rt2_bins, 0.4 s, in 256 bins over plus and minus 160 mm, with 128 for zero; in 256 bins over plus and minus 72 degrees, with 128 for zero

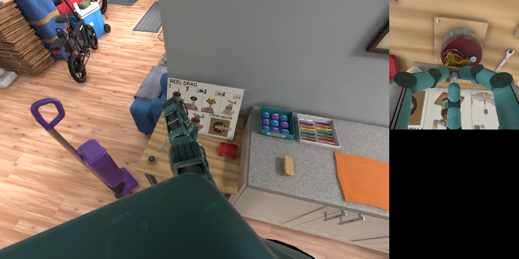R 214 495 160, 2 10 -99, -48 87 8, 18, tips 0 -18 153, 15 9 152, -15 9 152. Base. Head 66 54. Camera 60 67 897, 24 54 -81, 91 -41 0

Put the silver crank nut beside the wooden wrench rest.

0 128 128 128 128 128 128 243 128 133 128 124 126 128 132 126 128 128 128 128 128 128
